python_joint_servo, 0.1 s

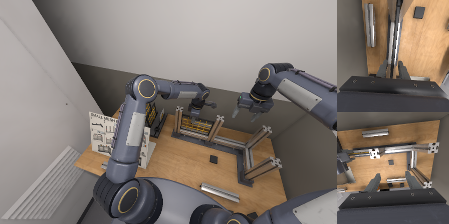R joints 4 25 21 81 -28 83 22, 491 -201 401, 0 0 -100, 0 -100 0, 70. L joints -11 56 20 73 -39 67 -46, 548 16 232, 1 0 -100, -100 0 -1, 30. Torso joints 578. Base. Camera 48 23 839, 63 20 -75, 31 -95 0
right.servo_j([0.064, 0.430, 0.375, 1.417, -0.495, 1.442, 0.386])
right.gripper.move(0.070)
left.servo_j([-0.195, 0.978, 0.356, 1.269, -0.679, 1.178, -0.803])
left.gripper.move(0.030)
torso.move(0.578)
base.move(0.000, 0.000, 0.000)

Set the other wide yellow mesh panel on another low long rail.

right.servo_j([0.064, 0.430, 0.375, 1.418, -0.495, 1.442, 0.386])
left.servo_j([-0.199, 0.964, 0.360, 1.264, -0.672, 1.196, -0.808])
